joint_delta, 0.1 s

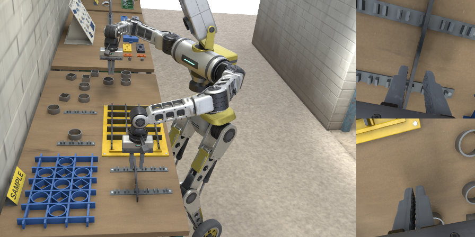R joints 86 84 -74 125 -83 100 -19, 325 -344 152, 0 0 -100, 87 -49 0, 4. L joints 99 36 -112 63 -76 78 84, 567 284 72, 0 0 -100, 87 -49 0, 24. Torso joints 399. Base. Camera 1223 1248 975, -56 -65 -51, -79 61 10

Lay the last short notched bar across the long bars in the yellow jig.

R500500500500500500500503 L465496497482492469489500
